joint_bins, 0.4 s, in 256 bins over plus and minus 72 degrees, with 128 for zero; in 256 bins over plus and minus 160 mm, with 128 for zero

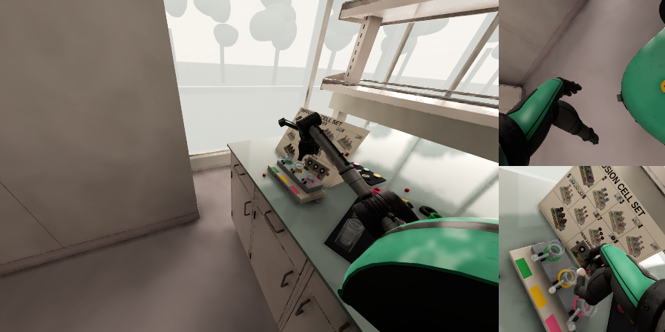R joints 42 53 -7 77 18 -92 53, 529 -601 980, 1 -1 -100, 39 -92 1, 6, tips 17 32 106, 19 61 108, 6 45 63, -10 43 56, -22 42 51. L joints -25 9 0 60 3 0 -4, 131 312 419, -13 16 -98, -99 7 14, 96, tips 15 12 123, 21 -106 124, 4 -106 125, -13 -107 122, -28 -104 102. Torso joints 269. Base. Head -32 28. Camera 122 -48 1343, 70 -47 -54, -53 -85 5

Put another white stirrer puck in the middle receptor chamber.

124 127 129 127 128 132 129 0 128 128 128 128 128 128 128 128 128 128 128 128 128 128 128 128 128 128 128 128 128 128 255 128 128 128 128 128 128 128 128 128 128 128 128 128 128 128 128 128 128 128 128 128
